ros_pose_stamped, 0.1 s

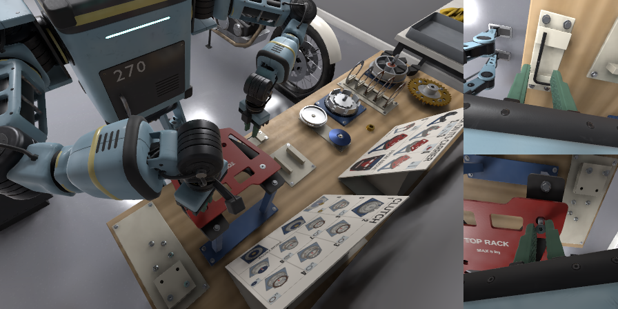R 522 -105 257, -2 0 -100, 34 -94 -1, 15. L 319 248 61, 1 -1 -100, 100 -1 1, 31. Base. Camera 717 -216 771, -42 39 -82, 63 77 5
right_pose: {position: {x: 0.5219, y: -0.1045, z: 0.2574}, orientation: {x: -0.985, y: -0.173, z: 0.010, w: 0.002}}
right_gripper: {position: 0.0146}
left_pose: {position: {x: 0.3186, y: 0.2481, z: 0.0612}, orientation: {x: 0.710, y: 0.704, z: 0.002, w: 0.006}}
left_gripper: {position: 0.0312}
base: {forward: 0.0000, left: 0.0000, turn_left: 0.000}

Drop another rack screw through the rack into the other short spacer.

right_pose: {position: {x: 0.5219, y: -0.1045, z: 0.2404}, orientation: {x: -0.985, y: -0.173, z: 0.010, w: 0.002}}
right_gripper: {position: 0.0000}
left_pose: {position: {x: 0.3185, y: 0.2484, z: 0.0612}, orientation: {x: 0.710, y: 0.704, z: 0.002, w: 0.006}}
base: {forward: 0.0000, left: -0.0001, turn_left: 0.000}
